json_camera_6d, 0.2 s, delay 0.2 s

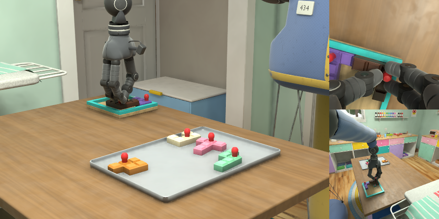R -125 -42 1431, 1 95 30, -58 25 -78, 1, tips 0 -13 176, 15 10 178, -15 11 178. Camera 408, -1 -96 -27
{"arm": {"position": [-0.125, -0.042, 1.431], "rotation": [0.813, 0.165, -0.558, -0.581, 0.247, -0.775], "gripper": 0.001, "thumb": [0.000, -0.013, 0.176], "index": [0.015, 0.010, 0.178], "middle": [-0.015, 0.011, 0.178]}}

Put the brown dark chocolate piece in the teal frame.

{"arm": {"position": [-0.124, -0.038, 1.433], "rotation": [0.813, 0.165, -0.558, -0.582, 0.247, -0.775], "gripper": 0.000, "thumb": [0.000, -0.011, 0.176], "index": [0.015, 0.009, 0.177], "middle": [-0.015, 0.008, 0.177]}}
